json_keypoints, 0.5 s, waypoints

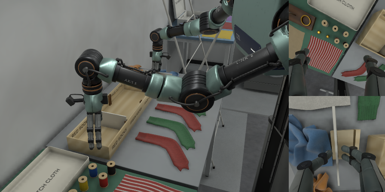R 350 -683 84, 0 0 -100, 40 92 0, 20, tips 0 -19 145, 12 19 146, -12 19 146. L 614 96 252, 0 0 -100, 0 -100 0, 126, tips 0 75 145, 12 -74 147, -12 -74 147. Base. Camera 487 840 800, -3 -87 -50, -100 4 -1
{"right": {"points": [350.6, -683.7, 203.7, 342.3, -701.8, 83.6, 358.5, -664.7, 83.7], "thumb": [0.0, -19.0, 145.0], "index": [11.5, 18.6, 146.3], "middle": [-11.5, 18.6, 146.3]}, "left": {"points": [613.8, 96.3, 372.3, 613.6, 23.4, 252.2, 613.5, 169.5, 252.4], "thumb": [0.0, 75.2, 145.4], "index": [11.5, -74.1, 146.5], "middle": [-11.5, -74.1, 146.5]}, "base": [0.0, 0.0, 0.000]}

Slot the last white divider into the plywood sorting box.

{"right": {"points": [350.3, -683.7, 202.5, 343.6, -698.6, 82.5, 356.7, -668.6, 82.5], "thumb": [0.0, -15.7, 145.1], "index": [11.5, 14.7, 146.3], "middle": [-11.5, 14.7, 146.3]}, "left": {"points": [613.7, 96.2, 372.5, 613.4, 23.3, 252.5, 613.3, 169.4, 252.6]}, "base": [0.1, 0.0, 0.000]}
